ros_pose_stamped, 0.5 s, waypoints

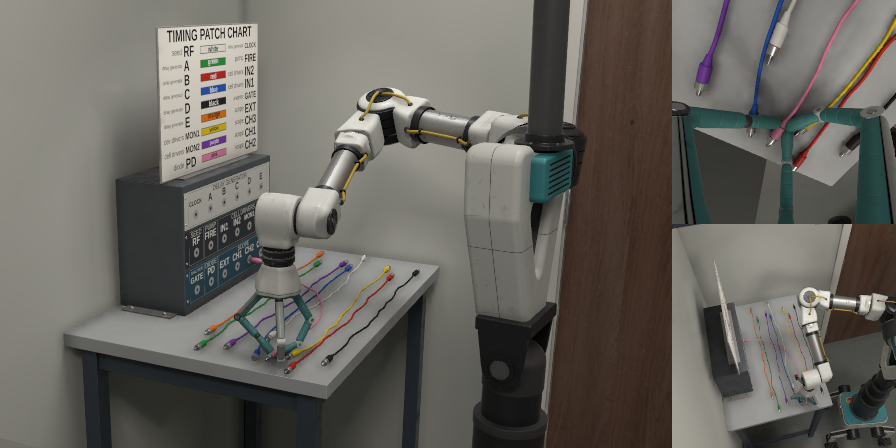R 435 58 -17, 1 0 -100, -99 -15 -1, 6, tips 0 -11 166, 5 5 166, -5 7 166. Base. Camera -414 1269 656, 50 -83 -26, -85 -52 2
pose: {position: {x: 0.4348, y: 0.0582, z: -0.0169}, orientation: {x: -0.758, y: 0.652, z: -0.001, w: 0.003}}
gripper: {position: 0.0056}
thumb: {thumb_x: 0.0000, thumb_y: -0.0114, thumb_z: 0.1663}
index: {index_x: 0.0049, index_y: 0.0055, index_z: 0.1655}
middle: {middle_x: -0.0048, middle_y: 0.0075, middle_z: 0.1660}
base: {forward: 0.0000, left: 0.0000, turn_left: 0.000}

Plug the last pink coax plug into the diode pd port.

pose: {position: {x: 0.4689, y: 0.0296, z: 0.0679}, orientation: {x: -0.674, y: 0.737, z: 0.005, w: 0.040}}
gripper: {position: 0.0000}
thumb: {thumb_x: 0.0000, thumb_y: 0.0006, thumb_z: 0.1600}
index: {index_x: -0.0041, index_y: -0.0022, index_z: 0.1591}
middle: {middle_x: 0.0046, middle_y: -0.0027, middle_z: 0.1581}
